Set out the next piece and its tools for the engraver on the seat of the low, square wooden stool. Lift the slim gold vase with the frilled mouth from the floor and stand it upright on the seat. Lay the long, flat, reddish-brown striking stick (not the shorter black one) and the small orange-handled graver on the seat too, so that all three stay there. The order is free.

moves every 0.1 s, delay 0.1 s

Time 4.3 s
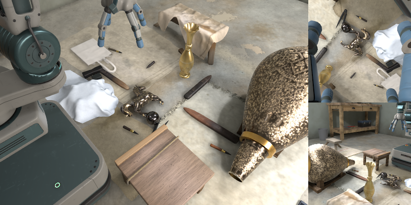C551 R471611427500600500433500574160t500407658i593500658m500593658r407500658e428517376

hold
R500502500
R500507500e500507500
R500513500e500514500
R500520500e500520500
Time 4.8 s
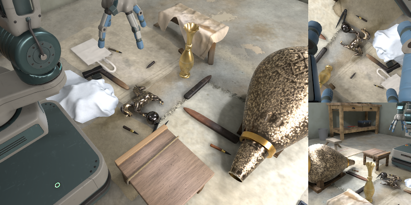C551 R471613427500600500433500574160t500407658i593500658m500593658r407500658e429518377

R500525500e501522501
R500527500e501523501
R500525500e501522501
R500521500e500521500
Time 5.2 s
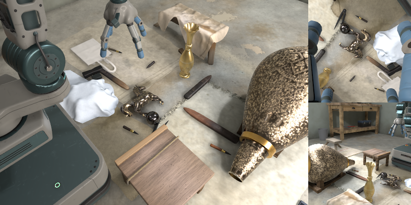C551 R471624427500600500433500574160t500407658i593500658m500593658r407500658e429527377

R500520500e499521499
R500521500e500522500
R500522500e500522500
R500521500e500522500
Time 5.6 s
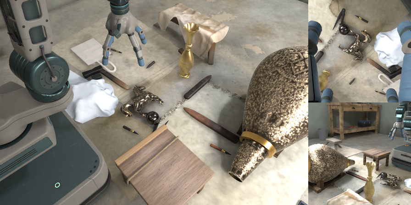C551 R471633427500600500433500574160t500407658i593500658m500593658r407500658e429536377

R500521500e500522500
R500521500e500522500
R500521500e500522500
R500521500e500522500
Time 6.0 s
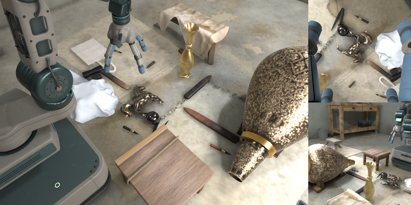C551 R471642427500600500433500574160t500407658i593500658m500593658r407500658e429545377

R500519500e499521499
R500513500e498519498
R500506500
hold
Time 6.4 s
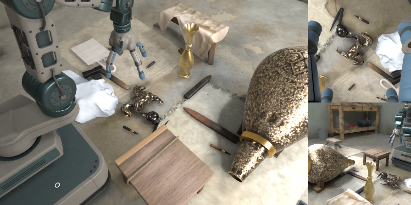C551 R471648427500600500433500574160t500407658i593500658m500593658r407500658e428553377

hold
hold
hold
R505503498500504499500t500504500i496500500m500496500r504500500
R510506497501509498500t500512500i488500500m500488500r512500500
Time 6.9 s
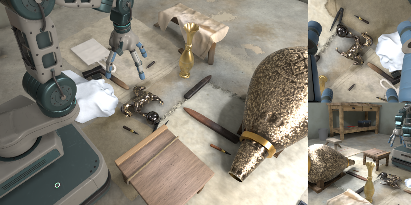C551 R471648427500600500433500574160t500407658i593500658m500593658r407500658e428554377

R515510495501513497500t500512500
R519512494501516496500t500511499i489500499m500489499r511500499
R522513494501519496500t500511499i490500499m500490499r510500499
R522513494501520495500t500512500i489500500m500489500r511500500
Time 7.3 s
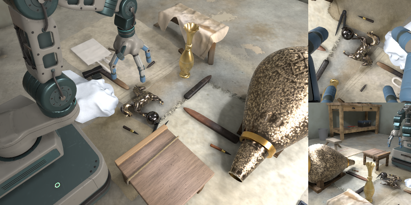C551 R477652425504600501447502585141t500420658i581500658m500581658r419500658e430554378

R522513494501519495500t500513500i488500500m500488500r512500500
R522513494501519495500t500513500i488500500m500488500r512500500
R523514493502520495500t500512500i488500500m500488500r512500500
R522514494502519495500t500512500i488500500m500488500r512500500
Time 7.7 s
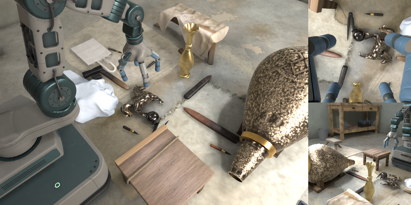C551 R486658422510599500473503596111t500437657i567500657m500567657r433500657e434556381

R522513494501519495500t500512500i488500500m500488500r512500500
R522513494501519495500t500512500i488500500m500488500r512500500
R522514493502519495500t500512500i488500500m500488500r512500500
R522514493502519495500t500512500i488500500m500488500r512500500
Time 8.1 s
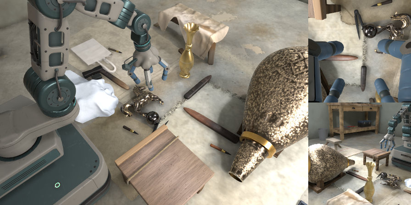C551 R496663420516599498501502600082t500452657i553500658m500553658r447500658e439558384

R522513494502519495500t500511500i488500500m500488500r512500500
R522513494503519495500t500505500i488500500m500488500r512500500
R523514494504519494500t500502499i496500499m500496499r504500499
R523514494505519494500t500510496i486500495m500486495r514500495
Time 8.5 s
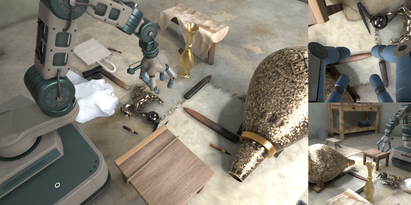C551 R505669417522597496529498596054t500465657i539500658m500539658r461500658e445561388

R522513494505519494500t500502500i496500499m500496499r504500499
R522513493505518494500t500506499i488500497m500488497r512500497
R522513493505518494500t500496502i503500502m500503502r497500502
R522514493505518494500i504500502m500504502r496500502
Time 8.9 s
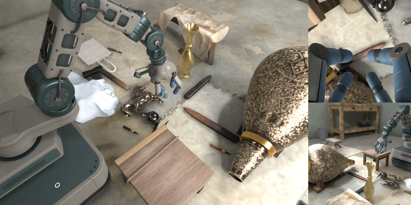C551 R515675414529596495553488584040t500470656i529500655m500529655r471500655e451564390

R522514494506518494500
R522514494506518494500
R522513493505519494500
R522513494505519494500
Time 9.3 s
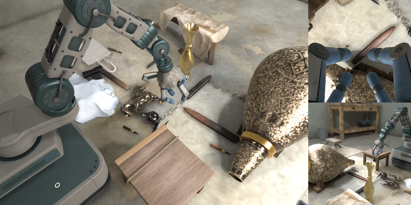C551 R524681411535593494572477566047t500467657i533500657m500533657r467500657e457569392

R522513495506518494500
R522513494507517494500
R522514493507517494500
R522514493507518494500
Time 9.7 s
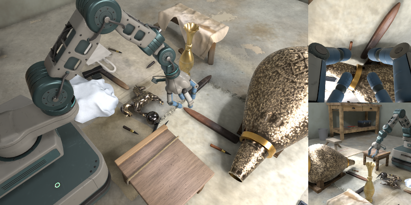C551 R533686409540591492583468545047t500467657i533500657m500533657r467500657e463575394

R522514494508517494500
R522513494509517494500
R523513493509517493500
R522513494509516493500
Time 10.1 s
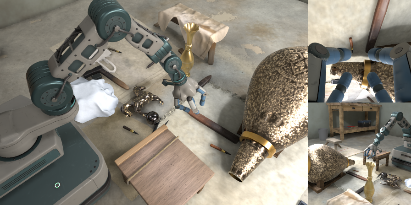C551 R542691406545589491588457519047t500467657i533500657m500533657r467500657e468582395

R522513494509516493500
R522513493509516493500
R522514494509516493500
R522514493509517493500
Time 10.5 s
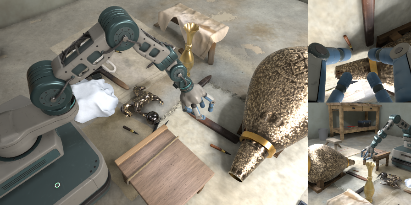C551 R553698403552585490584447488047t500467657i533500657m500533657r467500657e473589395

R521514494509517494500
R520514495510516494500
R518516495510516493500
R516518495510516493500
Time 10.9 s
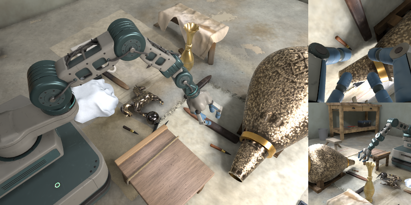C551 R562704400556582488573444461047t500467657i533500657m500533657r467500657e478599395

R512520497510515493500
R509521497510515493500
R505524499511515492500
R503525500511515492500
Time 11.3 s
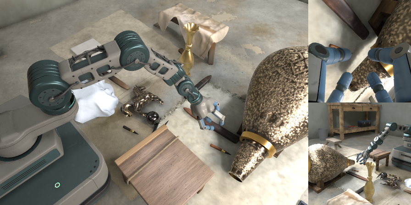C551 R568712399561578486556445438047t500467657i533500657m500533657r467500657e480609395

R501526500511514493500
R500524500510513493500
R499520500508510494500
R499514501506507496500
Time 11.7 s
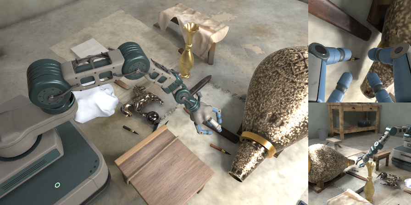C551 R569722398566574485535451420047t500467657i533500657m500533657r467500657e480621397

R500507500503504498500
R500502500
hold
hold
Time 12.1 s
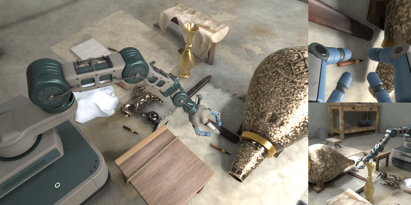C551 R568726399568572484528455415047t500467657i533500657m500533657r467500657e479625398

R504507492
R508516483500499500500
R512525474
R514529474500498500500
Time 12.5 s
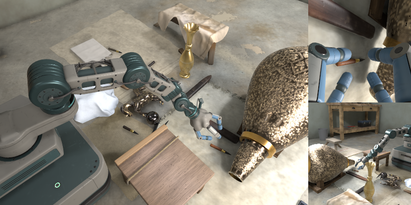C551 R571730394568572484528455416047t500467657i533500657m500533657r467500657e480629395

R511529479
R507524487
R503514495
hold
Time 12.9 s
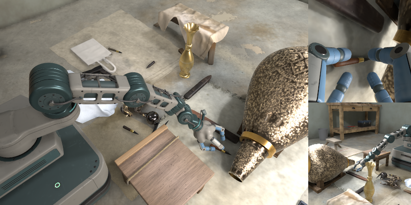C551 R575741386568572485530454416047t500467657i533500657m500533657r467500657e480644387

hold
hold
R500500500
R500502500
R500504500
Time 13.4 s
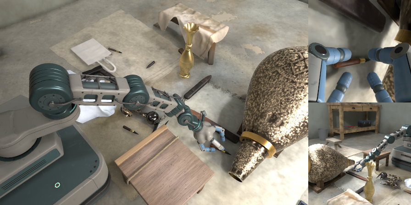C551 R575741386568572485530455416047t500467657i533500657m500533657r467500657e479646386

R499506500
R500506500
R500506500
R500506499t500505500i495500500m500495500r505500500
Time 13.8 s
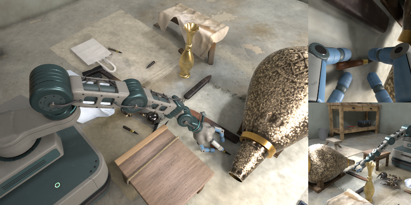C551 R575744386568572485530455416047t500467657i533500657m500533657r467500657e478650385

R500500500t500511500i489500500m500489500r510500500
Rt500511500i489500500m500489500r509500501
Rt500511500i489500500m500489500r510500501
Rt500502499i498500499m500498499r502500499
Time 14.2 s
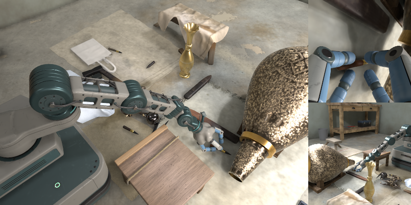C551 R575744386568572485530455416027t500478657i523500657m500523657r477500657e477651385

Rt500503499i495500498m500495498r504500498
Rt500503499i495500498m500495498r504500498
Rt500504499i494500498m500494498r505500498
R499500500t500500501i501500502m500501502r499500502
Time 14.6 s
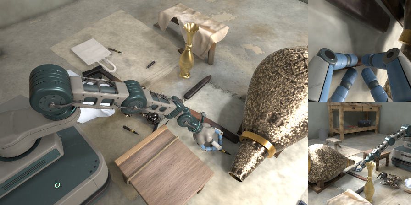C551 R575744386568572485530455416016t500483656i517500656m500517656r482500656e477651385

R498501501t500500501i500500502m500500502r500500502
R498502501r501500502
R498503501t500502499i497500499m500497499r503500499
Rt500503499i496500498m500496498r504500498
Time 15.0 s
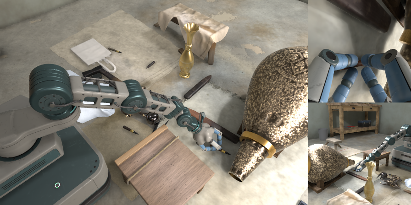C551 R574744386568572485530454416015t500483657i517500657m500517657r483500657e477651385

Rt500503499i496500498m500496498r504500498
R499501500t500503499i496500498m500496498r504500498
hold
hold
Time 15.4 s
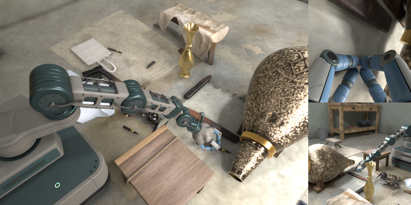C551 R574745387568572485530455416008t500485656i513500655m500513655r484500656e477651385

R490501502500500504500i499500500m500499500
R479501506501500508500
R471501509502499510500
R469501509502499511500
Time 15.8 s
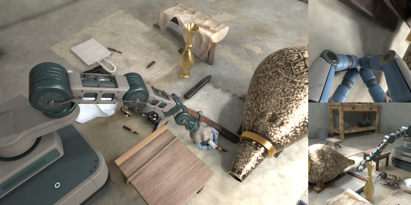C551 R568745388563576486533457416008t500486656i512500655m500512655r484500656e479644387

R468501509501500512500
R468501511501500513500
R469502511502500513500
R469502511502500512500
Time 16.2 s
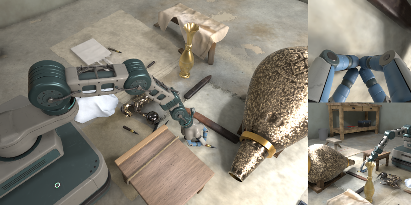C551 R555745392550586488540465415008t500485656i512500655m500512655r484500656e481632391

R468502511502500512500
R468502511501500512500
R472503510501500511500
R476502508501500510500
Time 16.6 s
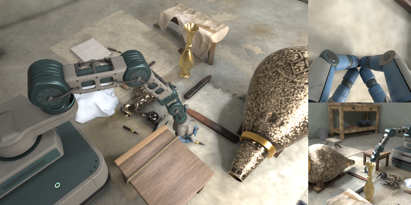C551 R542745397536593490545474414008t500485656i512500655m500512655r484500656e481625393

R485502504t500498500i504500500m500504500r499500499
R494501502t500491501i511500502m500511502r492500501
Rt500486501i516500502m500516502r487500501
Rt500487501i513500502m500513502r487500502
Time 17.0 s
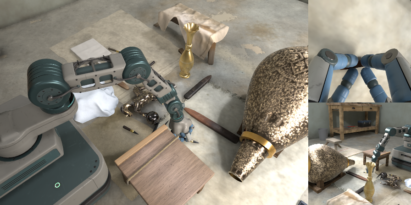C551 R537746399530595491546477414020t500480657i519500656m500519656r481500656e481622395

R501499500i508500501r491500501
R501498500r496500500
Rr499500500
Rm500501500
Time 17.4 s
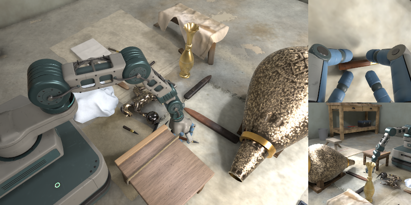C551 R537745399530595491546478414040t500470657i529500658m500529658r470500657e481622395

Rt500501500
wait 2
R501500500501500503500t500498500i502500500m500502500r499500500
R501501499502500507500
R501502498503500511500
R501502498504500513500r499500500
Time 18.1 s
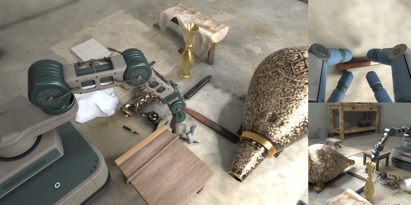C551 R537746399524597493547482414043t500469657i531500658m500531658r469500657e482623393

R502502498504500514500
R502502499504500513500
R502502499503500511500
R501501499502500508500
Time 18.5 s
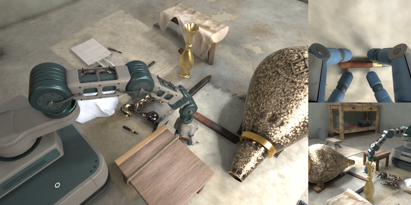C551 R537747398505600498549496413044t500469657i531500658m500531658r469500657e484630386

R500501498
R500500500501500501500
hold
hold
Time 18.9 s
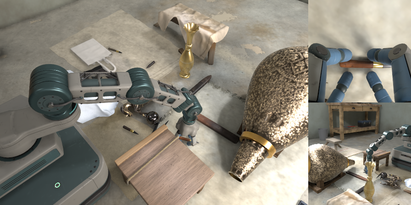C551 R537747398500600500550500413044t500469657i531500658m500531658r469500657e484635383

R500501499
R500502500
R500503500
R500504500
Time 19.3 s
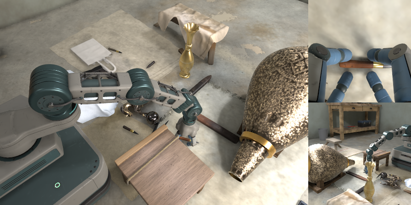C551 R537747398500600500549500413044t500469657i531500658m500531658r469500657e484636383

R500500500
hold
hold
hold
hold
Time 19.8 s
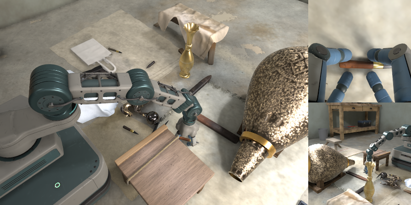C551 R537747398500600500550500413044t500469657i531500658m500531658r469500657e484636383

hold
Rt500504500i495500500m500495500r504500500
Rt500511500i487500500m500488500r512500500
Rt500511500i487500500m500488500
Rt500512500i487500499m500496499r512500500
Rt500510500i494500499m500500498r510500500
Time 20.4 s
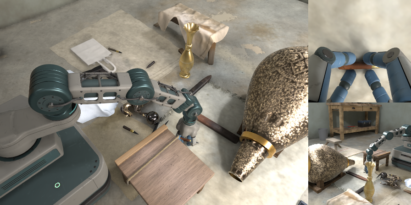C551 R538747397500600499549499413029t500479657i520500658m500527659r478500658e484636383

Rt500499500i494500500m500501498r499500500
R499501501t500506496i490500495m500485495r512500494
Rt500514493i481500490m500475491r522500488
Rt500519490i474500483m500468485r531500482
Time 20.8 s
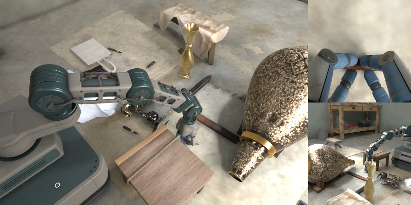C551 R537747398500600500550500413020t500483657i514500657m500522657r480500658e484636383

Rt500513494i480500489m500479490r523500488
Ri482500489r520500489
Rt500512493i481500488m500480489r521500488
Rt500513492i480500487m500479488r522500487
Rt500514492i479500486m500478487r524500486
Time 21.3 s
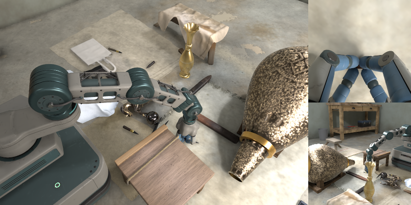C551 R538747398500600500550500413013t500486656i512500656m500517656r484500657e484635383

R499498499i478500486m500477487
R499487499t500515492i477500485m500476486r525500485
R500473499
R501459499500499500500
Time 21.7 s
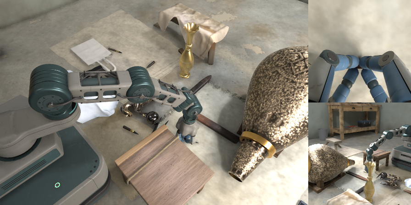C551 R537746398500600500549500413013t500486656i512500656m500517656r484500657e485632383

R501453496
R502450493500498501500
R502449489500497501500
R503449485500496501500
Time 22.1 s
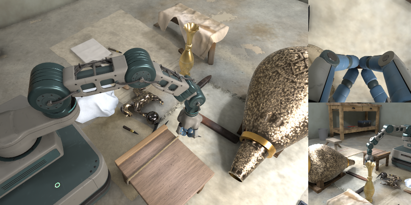C551 R538727396500600500551500414012t500486656i512500656m500517656r484500657e485613383

R505449480499494501500
R506450476499493501500
R506451471500492501500
R504454465500492501500
